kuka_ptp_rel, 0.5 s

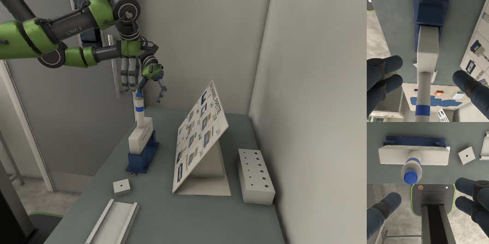R joints -29 42 68 34 -95 120, 605 137 318, -3 -7 -100, 13 -99 6, 59, tips 0 -39 146, 12 38 146, -12 38 146. L joints 23 18 81 44 -71 166, 612 286 205, 0 -57 -82, 100 -1 1, 55, tips 0 37 145, 12 -36 147, -12 -36 147. Torso joints 826. Base. Camera 862 -497 533, -12 87 -47, 99 14 2

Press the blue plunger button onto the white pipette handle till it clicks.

R: PTP_REL {A1 4.32, A2 -6.51, A3 11.53, A4 1.70, A5 -6.41, A6 -0.27}
R: GRIP(60.2)
L: PTP_REL {A1 0.13, A2 0.14, A3 -0.33, A4 0.13, A5 0.02, A6 -0.19}
L: GRIP(55.6)
